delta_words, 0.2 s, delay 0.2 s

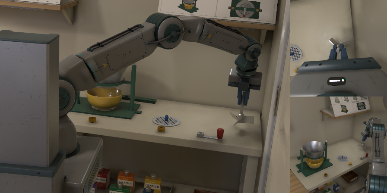R 387 535 1662, 9 94 32, 96 0 -28, 11. Camera 1468, 2 31 95, 100 -6 0

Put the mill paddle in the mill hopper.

R up 4 close 11
